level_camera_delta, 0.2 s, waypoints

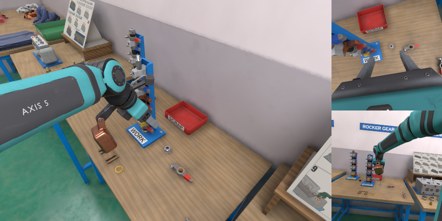R -60 422 453, 39 86 32, 64 -1 -77, 71. Base. Camera 633, 0 65 76, 100 0 0

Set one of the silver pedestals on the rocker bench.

R463454528500500500491 B500500500
